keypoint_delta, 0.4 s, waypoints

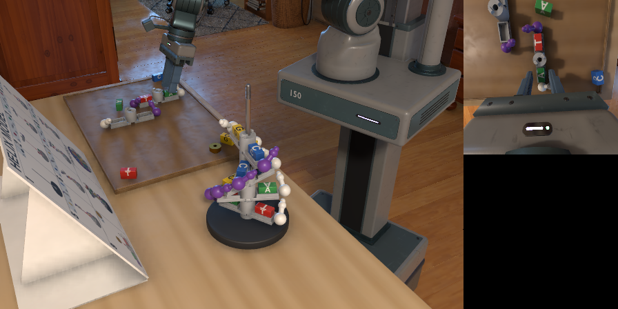R -169 550 1206, -27 95 -15, -48 0 88, 33. Camera 598, -1 54 84, 100 1 0

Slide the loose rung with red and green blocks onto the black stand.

R500524501501500499500501498
